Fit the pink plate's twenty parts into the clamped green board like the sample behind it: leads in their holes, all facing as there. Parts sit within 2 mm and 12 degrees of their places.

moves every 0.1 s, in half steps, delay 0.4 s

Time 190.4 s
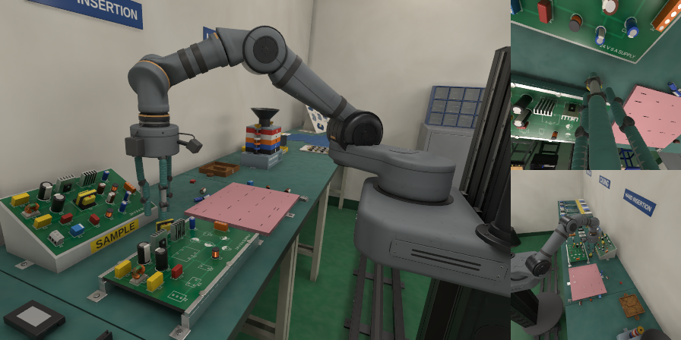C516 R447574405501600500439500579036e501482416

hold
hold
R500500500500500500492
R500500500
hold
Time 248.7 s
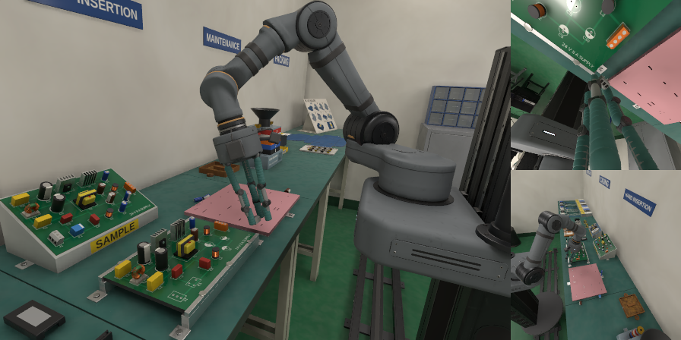C516 R505571399538592486422540548027e527468423

R485516443483494477500
R485526471489496486500
R488518493494500494500
R488506503498502500500
R492498504505500512500
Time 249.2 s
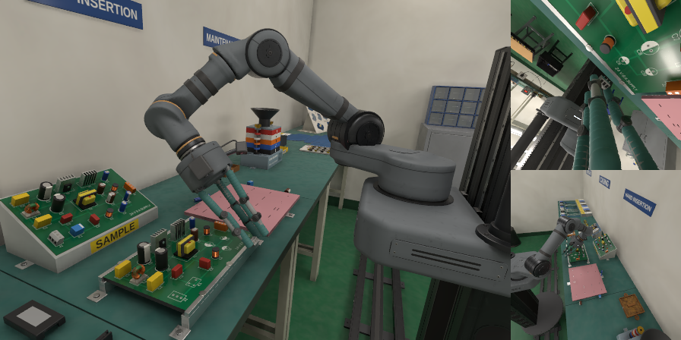C516 R502571377566570474436571530027e502484412

R494496502509500522500
R494496504513500529500
R494498504516500533500
R492500504516500537507
R494500504516500539500
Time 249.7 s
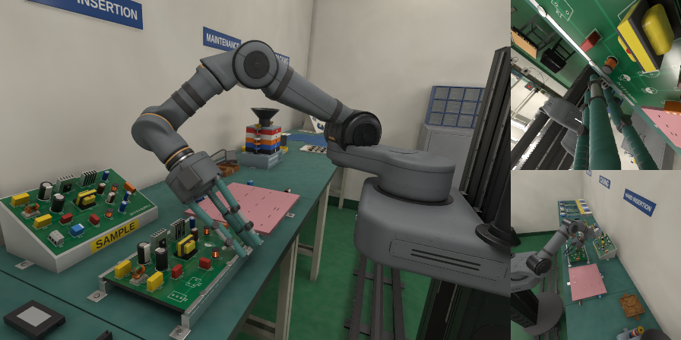C516 R499574375566570474436571528027e496490409

R494502504518500541500
R496502504520500543500
R496502504520500545500e586468492
R496504504518500541500
R496502502509500528500
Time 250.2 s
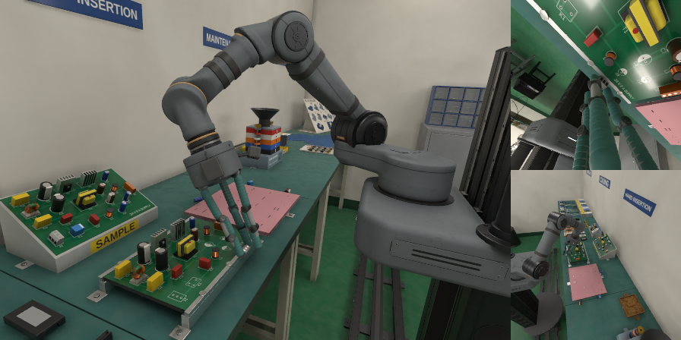C516 R499574376540590485417543536028e512477408

hold
hold
hold
hold
R500496500
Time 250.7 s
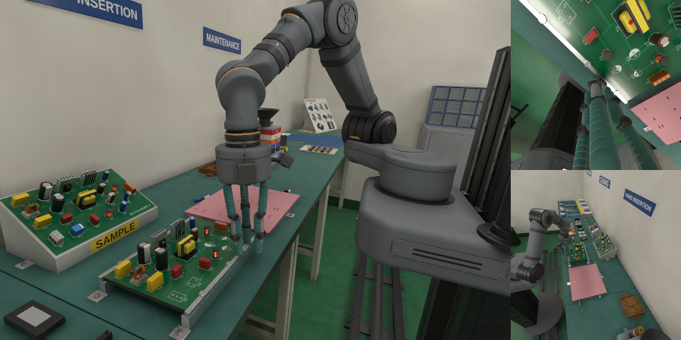C516 R499575376509600498408509539027e532468406

R502492498500498502500
R500476492502492502500
R493462486504482500500
R477466473506458498500
R462482458506436498500
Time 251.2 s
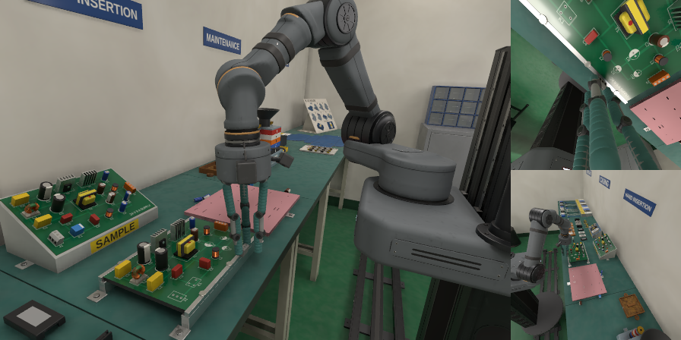C516 R499574376509600497408510539027e532468406

R454496450508428496500
R456500450508426496500
R456500452506426494500
R456500454506428492500
R456502452506428490500
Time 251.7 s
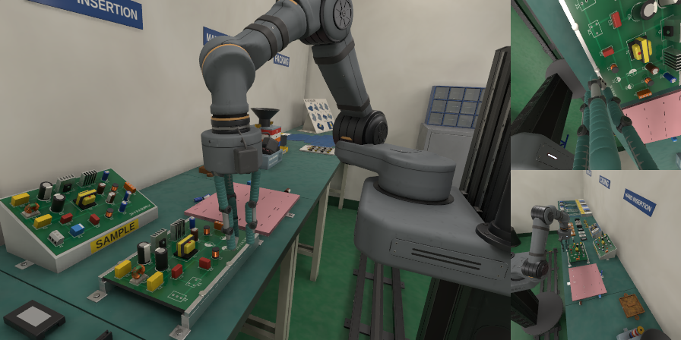C516 R494567369510599505401510504027e528467401

R456502452506426490500
R456504452505426488500
R458508454505430486500
R468524465505448488500
R481534479504468494500
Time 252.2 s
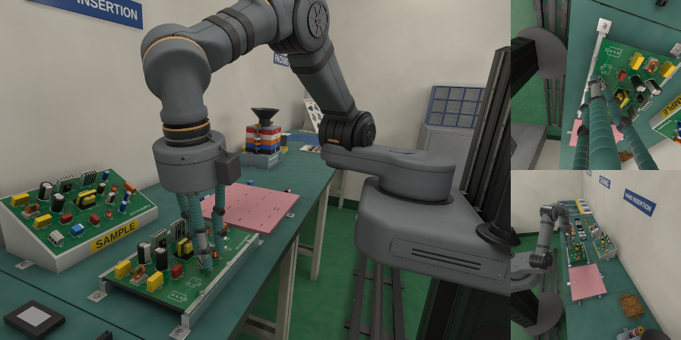C516 R482567355512598518422520441027e514474383

R492524492500484498500
hold
R500500500
hold
hold
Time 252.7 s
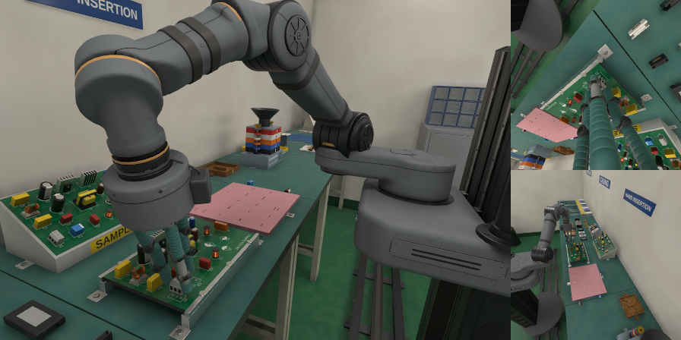C516 R474573346512595528461530413027e504483366

R500502500
hold
R500504500
R500506500
R500506500
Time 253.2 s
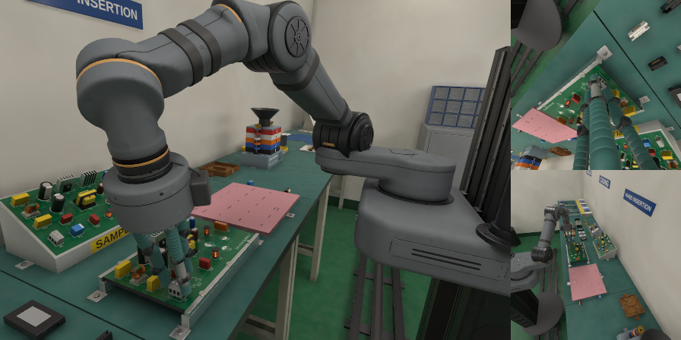C516 R473573346511596527461529413027e504483366

R500504500
R500502500
hold
hold
R500502500
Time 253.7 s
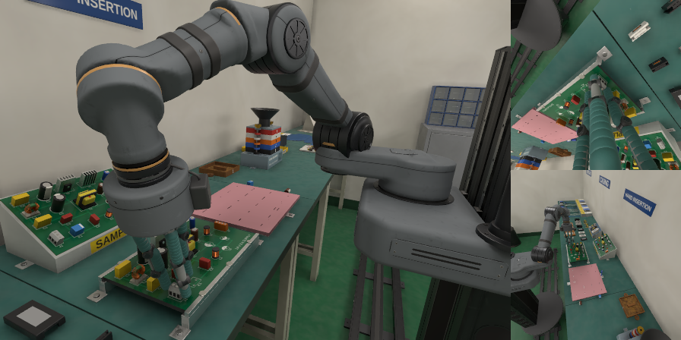C516 R473574346511596527461529413027e504484366

R500504500500500500510
R500504500500500500505
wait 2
R500498500
R500492500
R500484500500502500500e502498504
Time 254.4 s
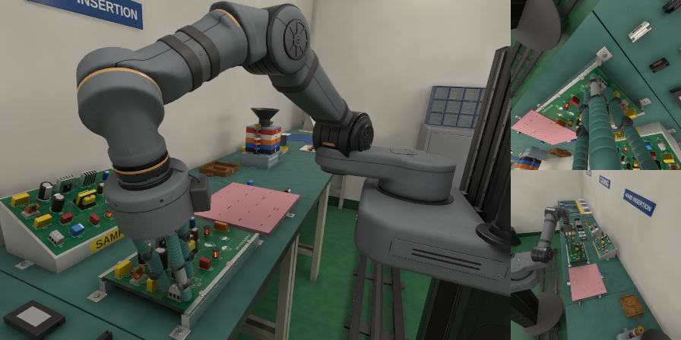C516 R473575346511596527461529413032e504484366

R500470508500506502500e507488512
R503460520500514504500e511478523
R508468548502538510500e518472547
R514482575503560518500e525470569
R516492591503572520500e530472581
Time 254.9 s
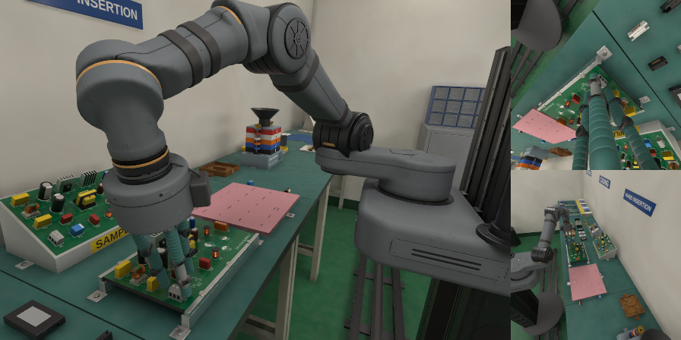C516 R473572346511596527460529413032e504484366

R519496593503574518496
R518500589503574518500
R516500591503574518500
R516500591503574516500
R516500591503574516500
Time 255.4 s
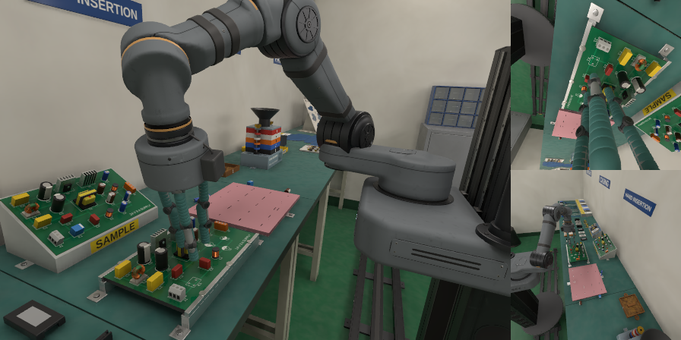C516 R476566364509597523422522442032e510476381

R516500589501574516500
R516500589501574514500
R516500591501574514500
R516500591501574514500e537492562
R516498591501574512500e537496560
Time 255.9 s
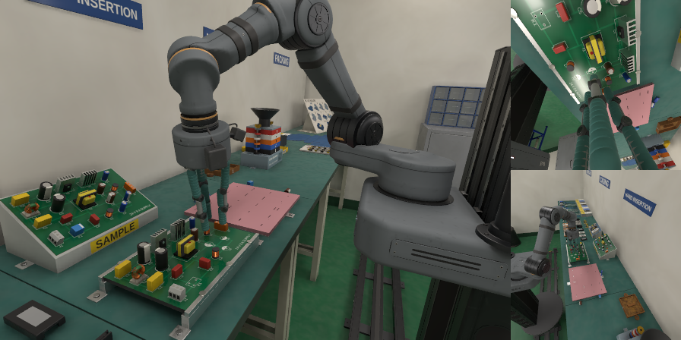C516 R480567388508598519400506507028e519470401

R516498591501574512500
R516500591501574512500
R516500591501574512500
R516500591500574510500
R516500591500574510500
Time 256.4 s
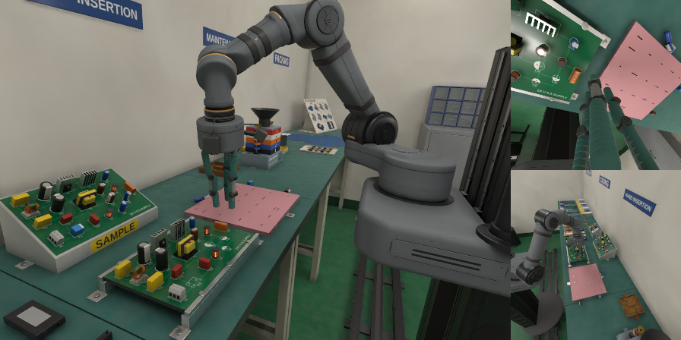C516 R484566413506599514429494570028e529467418

R514500591498574510500
R516500591498574508500
R517500593498576508500
R516500591498574508500
R516500591498574508500e520512547
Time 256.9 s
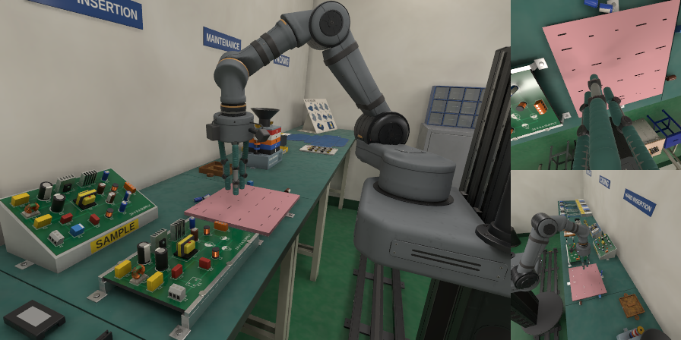C516 R488567438505599510492490599028e537466432

R516500591498574506500e518516547
R518500591498574506500
R516500591498574506500
R516500591498576504500
R516500591498574504500
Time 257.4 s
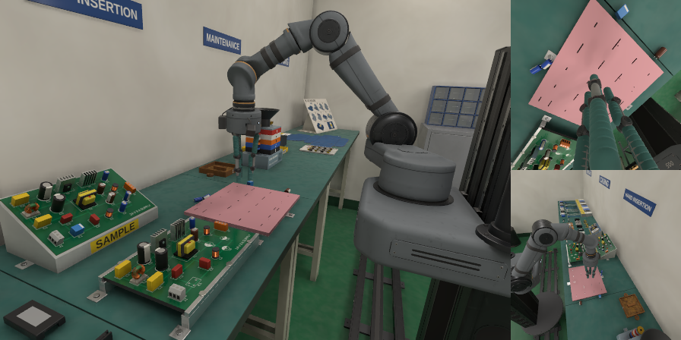C516 R493567463503600505560494580028e542467445

R516506589498572502500
R516514583498568502500
R509530556498546502500
R503538526500522502500
R500526508
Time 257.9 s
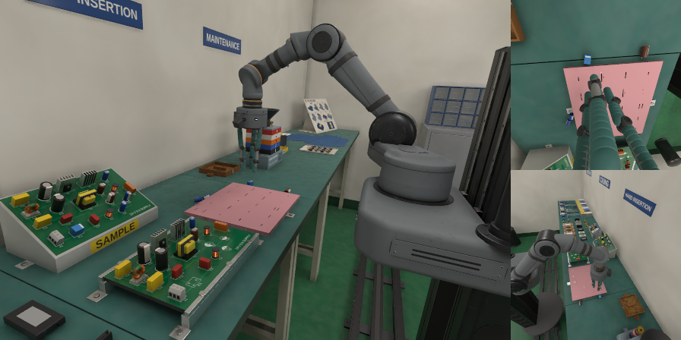C516 R497567488501600501598499522028e544471459

R502510502502500500500
hold
hold
R498514498
R498530498
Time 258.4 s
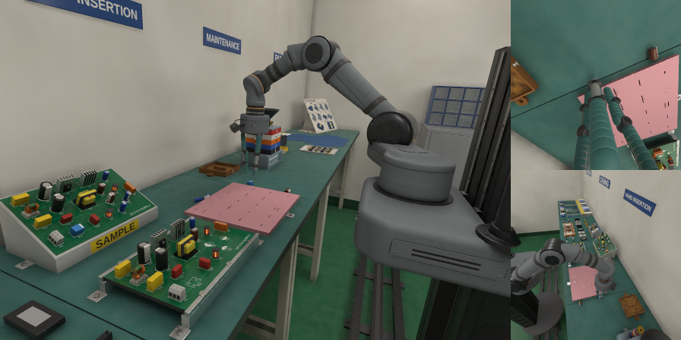C516 R498573498500600499600500492028e543477468

R500536500
R500534500
R500522500e500516504
R500510500
hold
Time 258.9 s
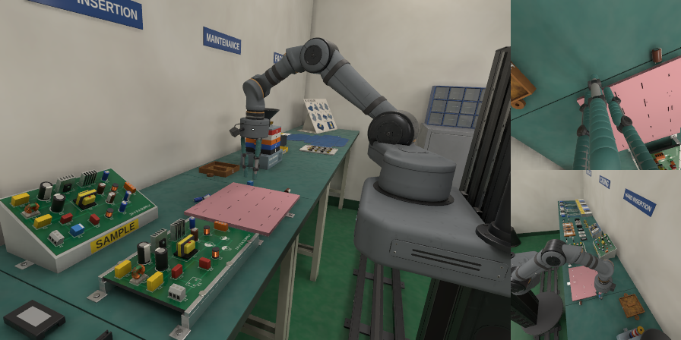C516 R498578498501600499600499492028e542478468

hold
R500500500500500500487
hold
hold
R500502500
hold
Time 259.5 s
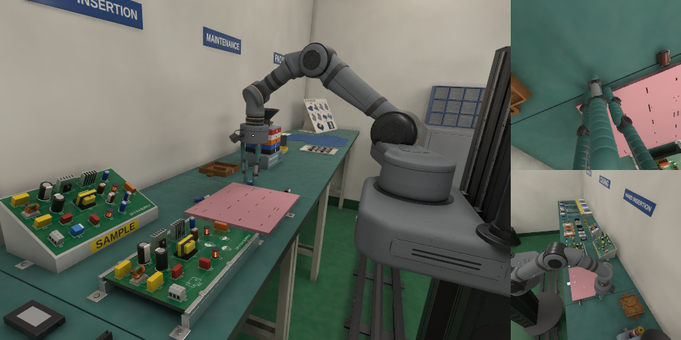C516 R498582498500600499600499492028e542481469

hold
hold
hold
R500494500
R500484500
R500468500
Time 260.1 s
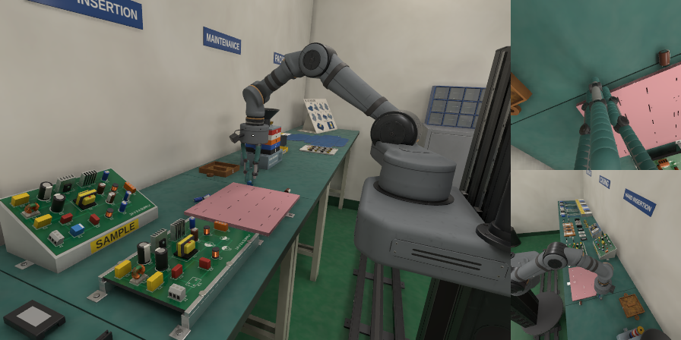C516 R498582498500600499600500492018e542481469

R500452496
R497436480
R492432460500498500500
R488456426500496498500
R483484397498496498500
R480498383498496498500
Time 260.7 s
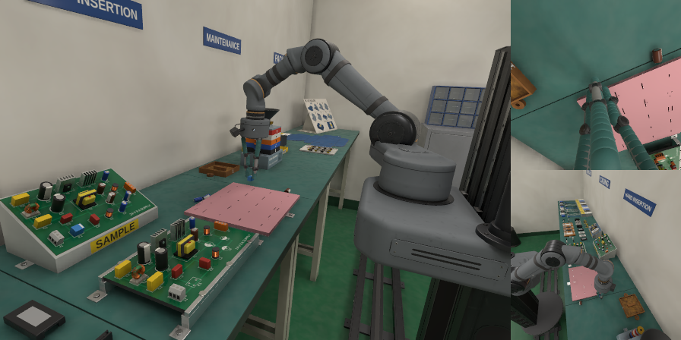C516 R499575498500600500600500492018e543478468

R480500383498496500500
R480500383498494500500e497490446
R480500383
R482500385498496500500
R482500383498494500500
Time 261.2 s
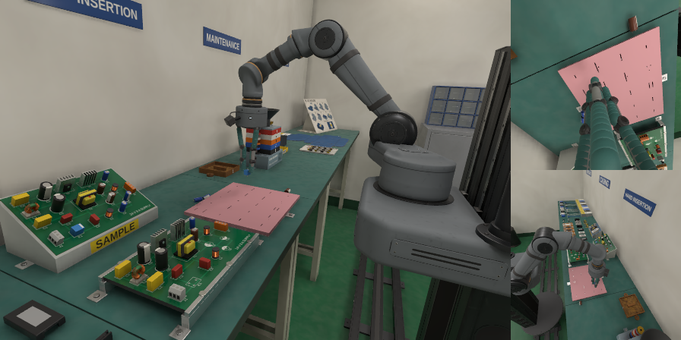C516 R495566477501600500600499495018e545469455

R480500383498494498500
R480500383498496498500
R480502383498496500500
R482500385498494500500
R482498385e480510449
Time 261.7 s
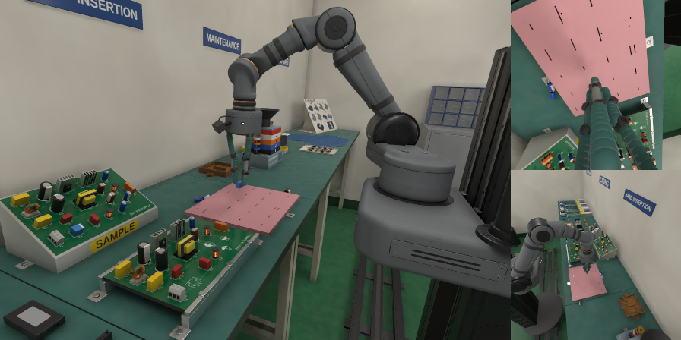C516 R491566445500600500600500500018e544466440

R480500383498496500500
R482500385498494500500
R482500383498494500500
R480500383498496500500
R480500383498496500500
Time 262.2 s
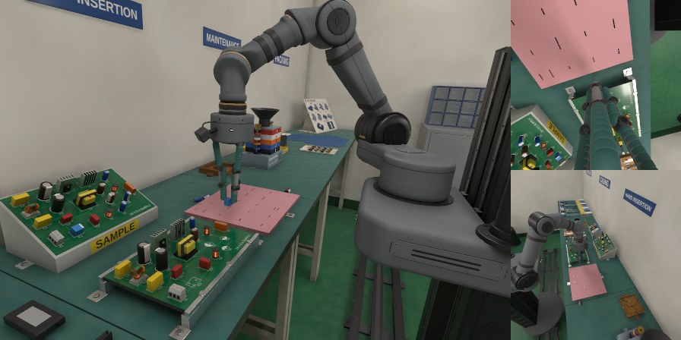C516 R486565413501600500600499504018e538466426

R480500385500496500500
R483502387500494500500
R483512395
R486522409498496502500e473532443
R491534444e482534463
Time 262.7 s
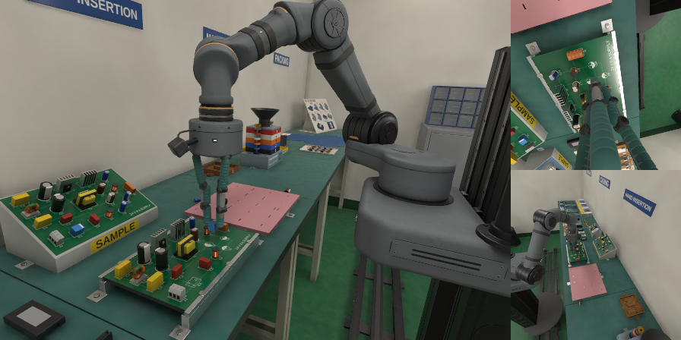C516 R482565381502600499600498508018e528470409

R497540478
R498526496
hold
hold
R500500502
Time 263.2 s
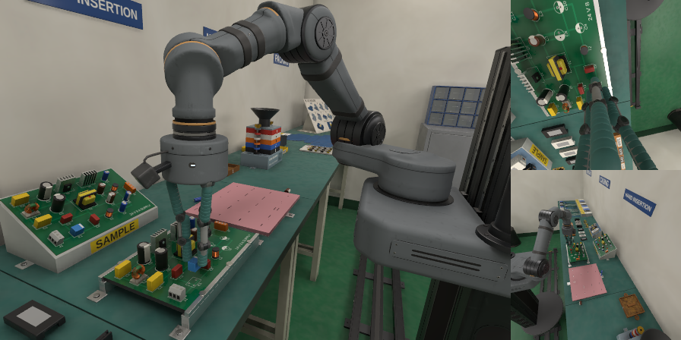C516 R478570356502600500599498512018e520478393

hold
hold
R500502500
R500504500500502500500
R500504500
R500504500
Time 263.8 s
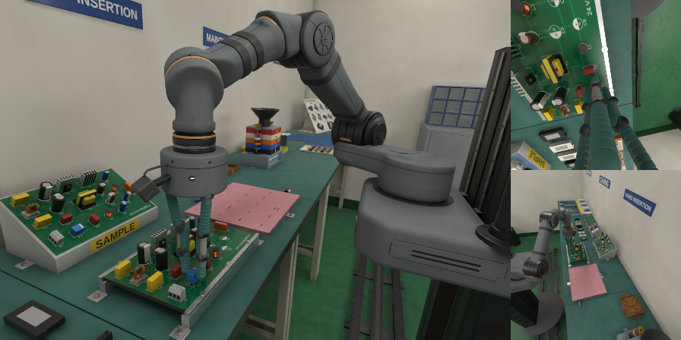C516 R478574356501600499599499512018e519479393

R500506500
R500506500
hold
hold
R500502500
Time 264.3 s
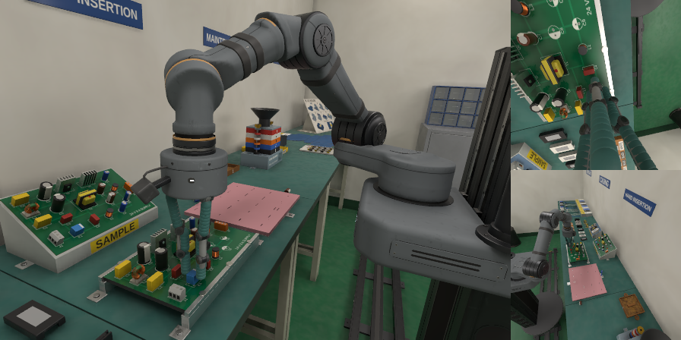C516 R478574356501600499599499511018e519480393

R500504500500500500510
R500506500500500500505
hold
R500500500
hold
R500492500
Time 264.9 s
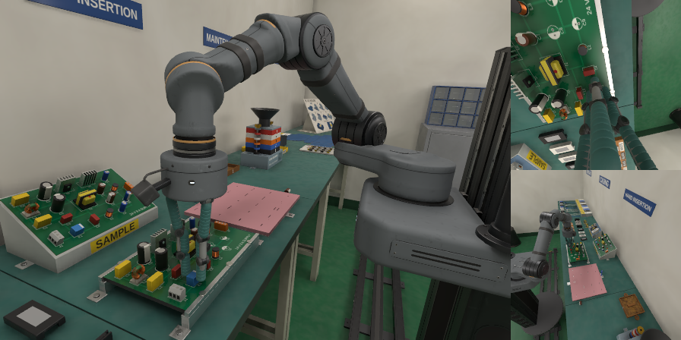C516 R478575356501600499599499511021e519480392

R500482500
R502470506500502500500
R509462518500508500500
R522468549500524500500
R538480582500540498500
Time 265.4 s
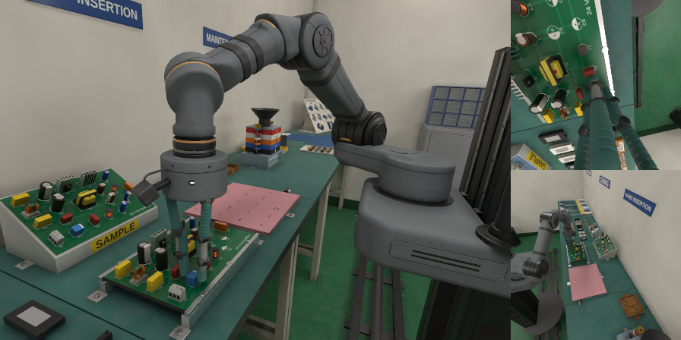C516 R478575356501600499599499511023e519480393

R547490600500546498500
R547498604502548500506
R547500604502550498500
R549500604502550498500
R549500606502550498500
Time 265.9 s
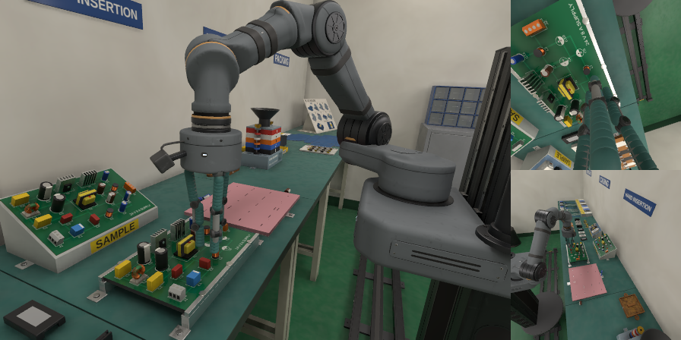C516 R484567369501600499599499490023e526473401

R549500604502550498500
R547500604502550498500
R547500604502550498500e556492541
R547500606502550500500e556492539
R551500606502550500500
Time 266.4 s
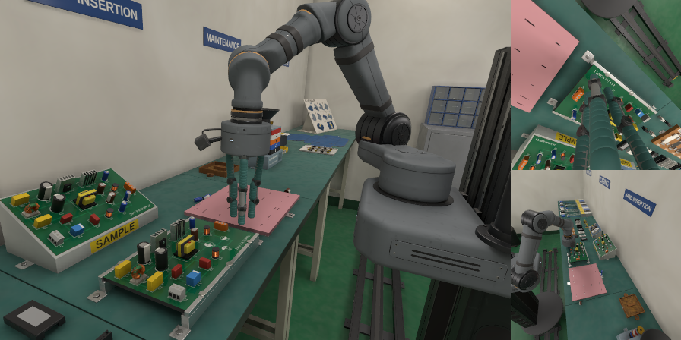C516 R497567397501600499584499445029e542466418

R549500606502550498500
R547500606502550498500
R547500606502550500500
R547500604502550500500
R549500604502548500500
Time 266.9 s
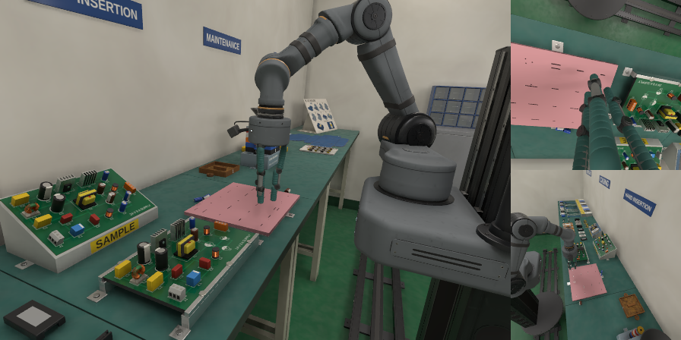C516 R509567426500600499549499413029e558462430

R549500606502550498500
R549500606502550498500
R547502604502548500500
R545508598502546500500
R540516588502542500500e506506542
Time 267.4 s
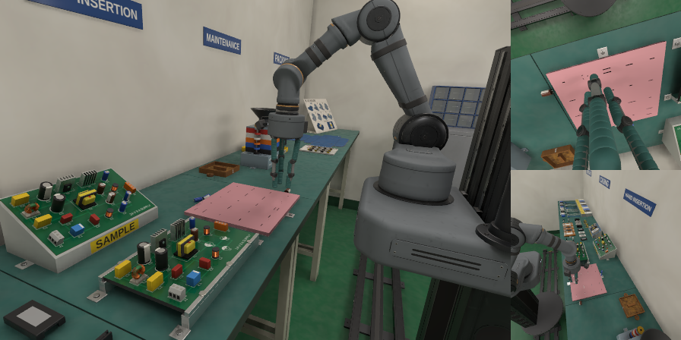C516 R522567455500600500504499400029e568460440

R525530557502528500500
R509538524502512500500
R502524506
R500508500
hold
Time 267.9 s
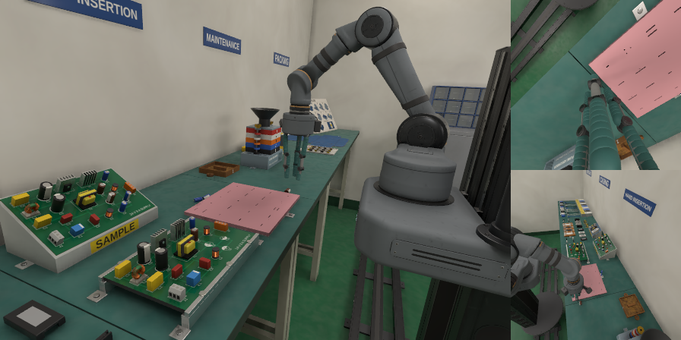C516 R534570480500600499462499407029e573462452

hold
R494508510
R491518520
R487528527
R487532527
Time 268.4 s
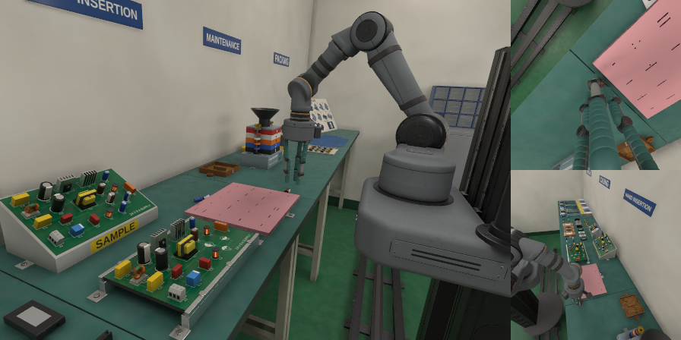C516 R534574482500600500460500408029e572464455

R491532518
R496528506
R500518502
R502508500
R500504500
